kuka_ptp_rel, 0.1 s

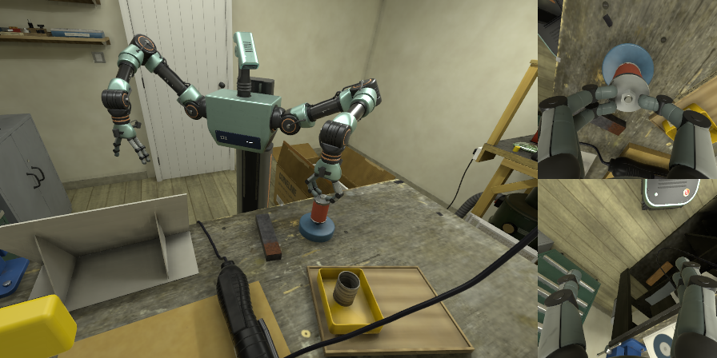R joints -9 140 119 -48 59 112, 411 -361 146, 0 0 -100, 0 100 0, 126, tips 0 -75 146, 12 74 147, -12 74 147. L joints -3 120 112 -63 76 82, 411 439 149, 0 0 -100, 46 89 0, 25, tips 0 22 129, 12 -20 130, -12 -21 131. Torso joints 639. Base. Camera 1131 443 636, -82 -23 -52, -30 95 6

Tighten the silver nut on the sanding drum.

L: PTP_REL {A1 0.01, A2 -0.03, A3 0.00, A4 -0.01, A5 0.02, A6 11.39}
L: GRIP(25.5)
